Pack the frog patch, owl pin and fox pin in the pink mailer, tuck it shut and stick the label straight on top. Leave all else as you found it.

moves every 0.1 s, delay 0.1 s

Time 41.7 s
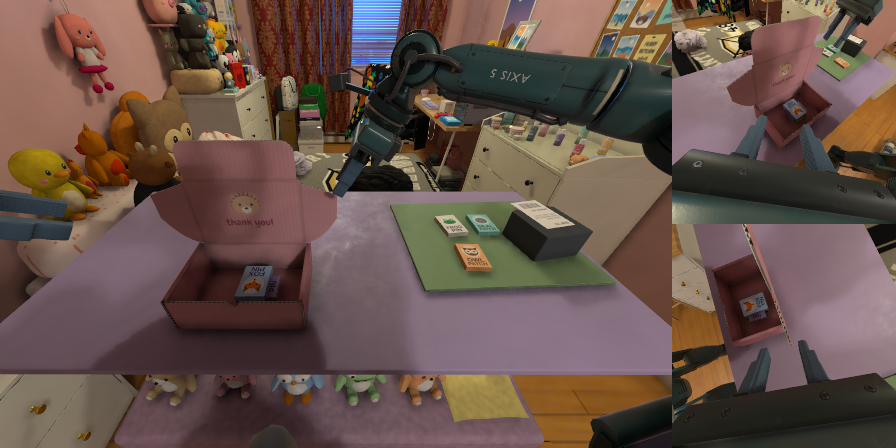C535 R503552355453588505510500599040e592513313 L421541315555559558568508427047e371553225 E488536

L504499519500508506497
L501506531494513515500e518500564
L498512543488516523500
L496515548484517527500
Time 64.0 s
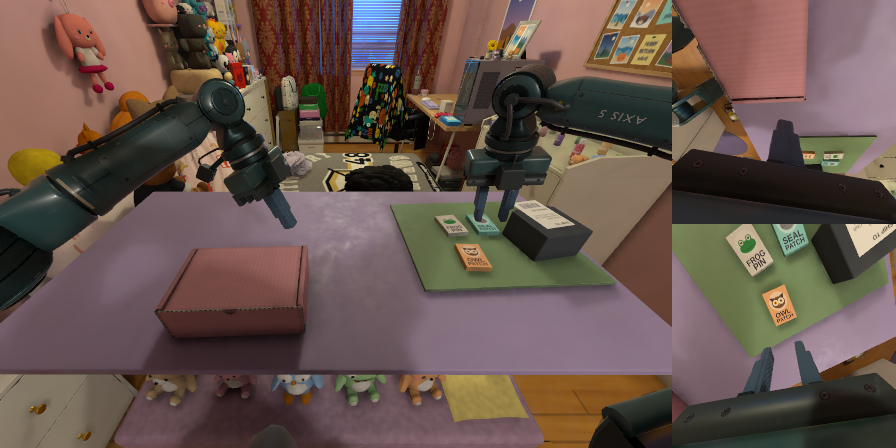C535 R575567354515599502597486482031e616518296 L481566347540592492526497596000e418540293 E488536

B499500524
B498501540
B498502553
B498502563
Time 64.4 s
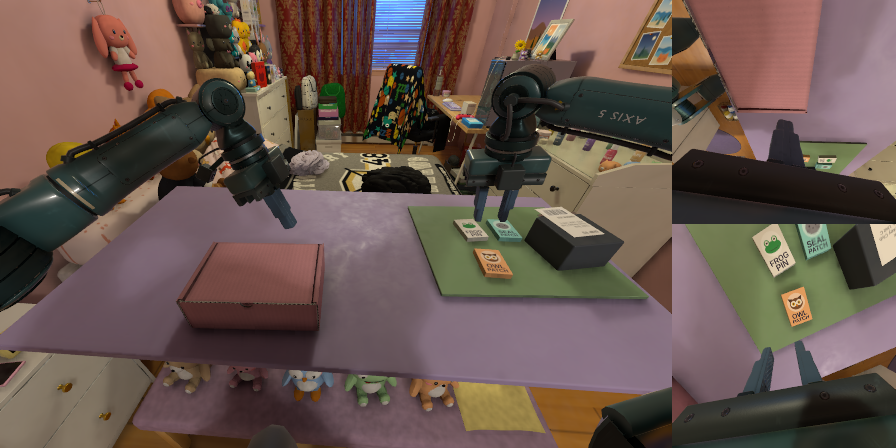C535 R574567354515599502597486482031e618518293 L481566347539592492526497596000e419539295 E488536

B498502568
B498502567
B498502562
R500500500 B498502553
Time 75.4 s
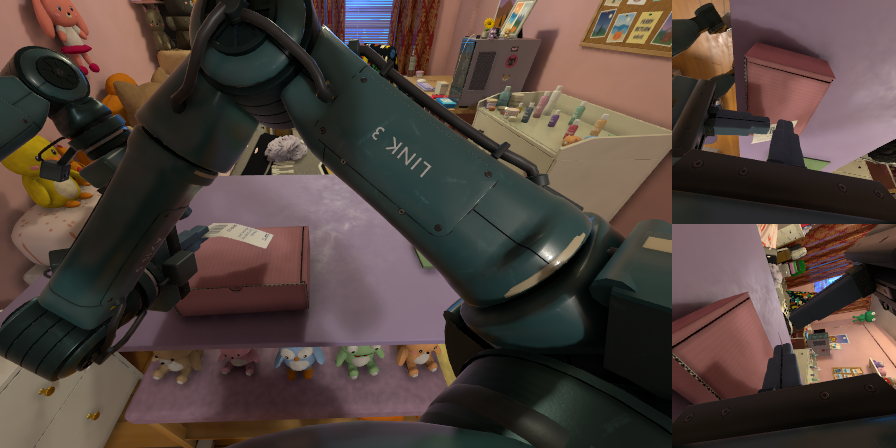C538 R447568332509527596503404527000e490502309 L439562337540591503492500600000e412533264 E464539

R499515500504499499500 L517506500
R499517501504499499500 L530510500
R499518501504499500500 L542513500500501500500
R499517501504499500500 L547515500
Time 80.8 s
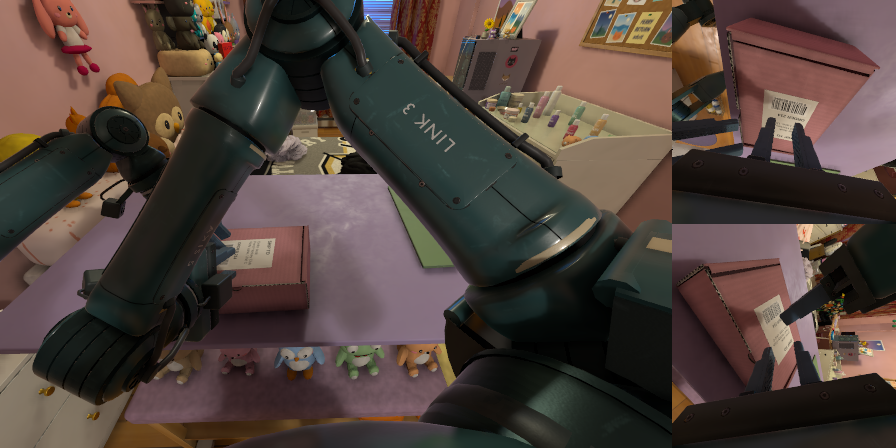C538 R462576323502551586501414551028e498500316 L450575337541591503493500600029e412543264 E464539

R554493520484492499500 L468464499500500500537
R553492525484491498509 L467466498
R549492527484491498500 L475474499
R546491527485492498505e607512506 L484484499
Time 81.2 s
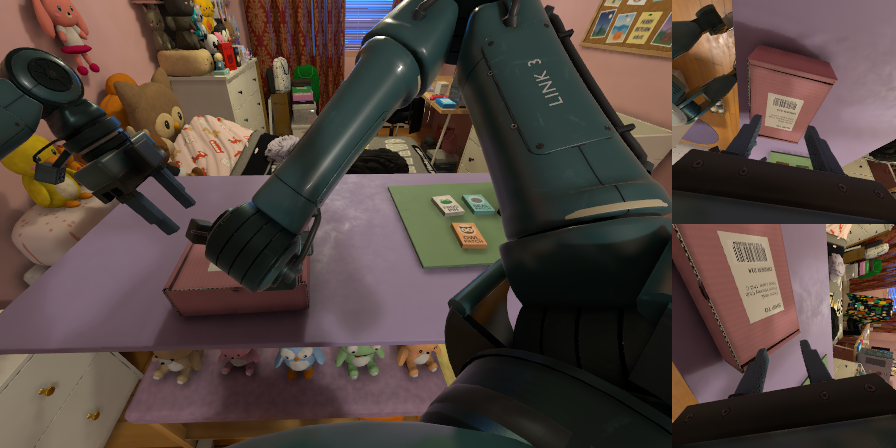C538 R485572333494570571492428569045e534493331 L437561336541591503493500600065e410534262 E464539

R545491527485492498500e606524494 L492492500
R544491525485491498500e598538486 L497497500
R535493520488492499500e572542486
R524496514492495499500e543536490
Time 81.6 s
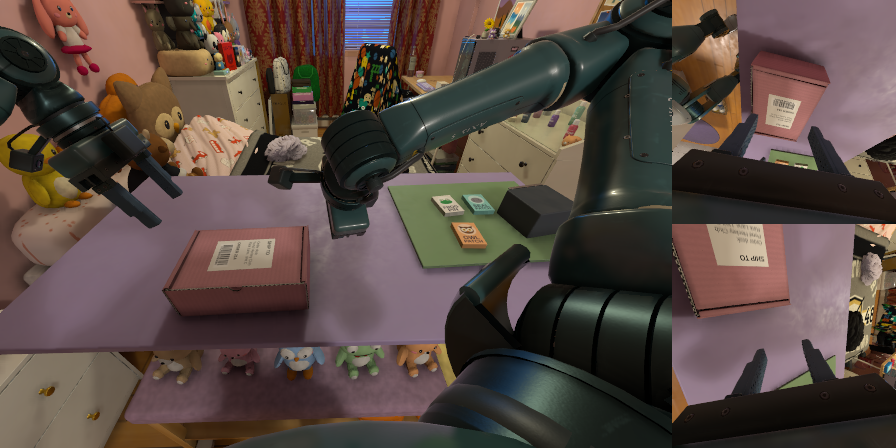C538 R504568345487584553480446582050e579504331 L434557336541591503493500600071e410531263 E464539

R512498508496498499500e520523496
R504499503e506508499
hold
hold
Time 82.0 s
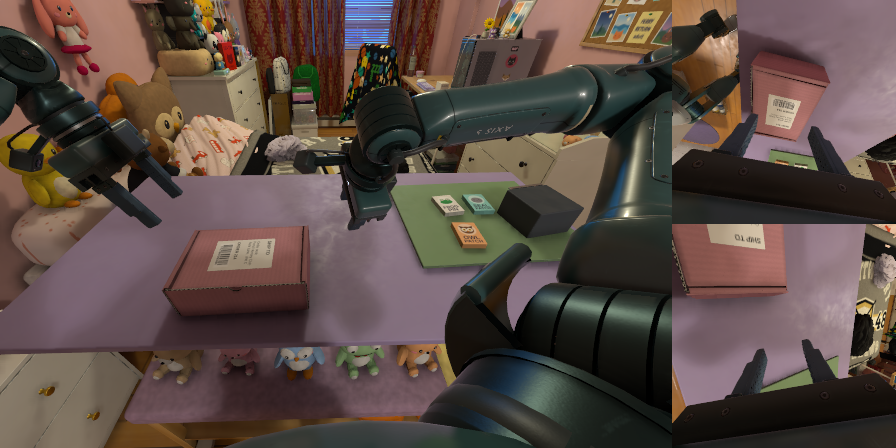C538 R508567348486587548477450584050e591514328 L434557336541591503493500600071e411530263 E464539

hold
hold
hold
hold
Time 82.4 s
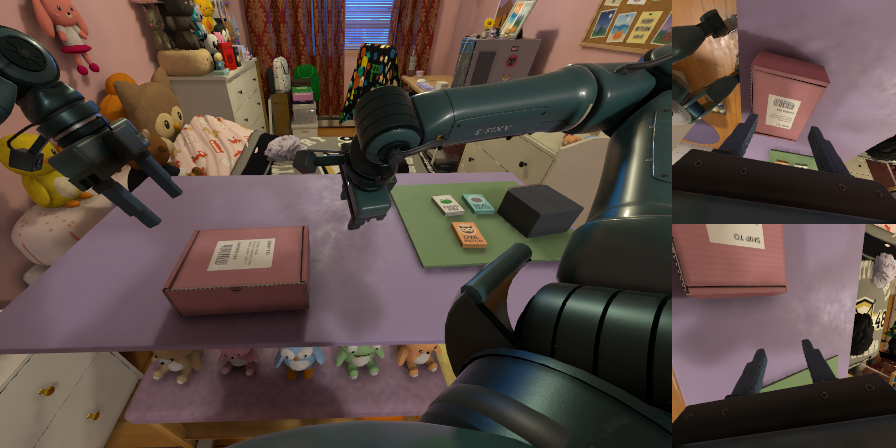C538 R508567348487587548477450584050e591514328 L434557336541591503493500600071e411530263 E464539

hold
hold
hold
hold
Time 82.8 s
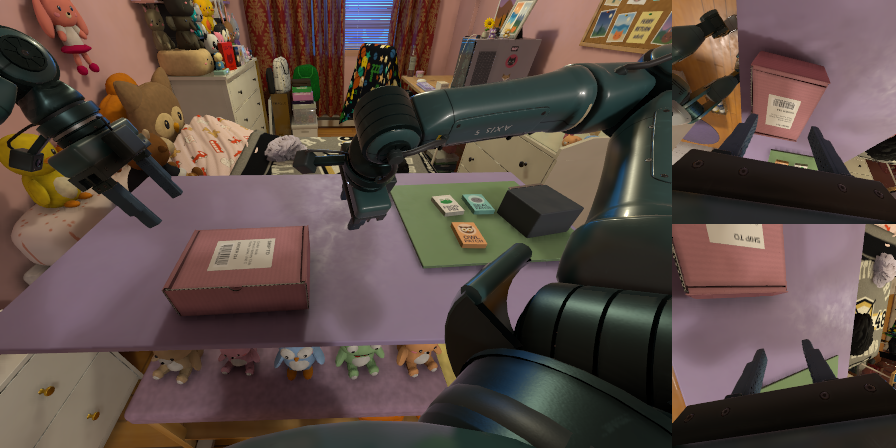C538 R508567348487587548477450584050e591514328 L434557336541591503493500600071e411530263 E464539

done
